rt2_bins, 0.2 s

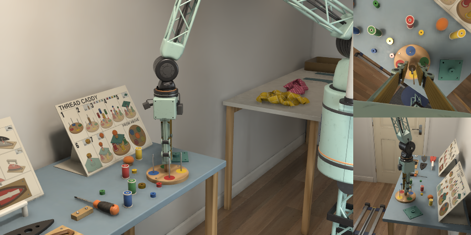R 551 530 83, 0 0 -100, 52 -85 0, 32. Base. Camera -423 1753 713, 58 -76 -29, -80 -60 -1

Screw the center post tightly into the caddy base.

0 128 128 128 128 128 128 255 128 128 128
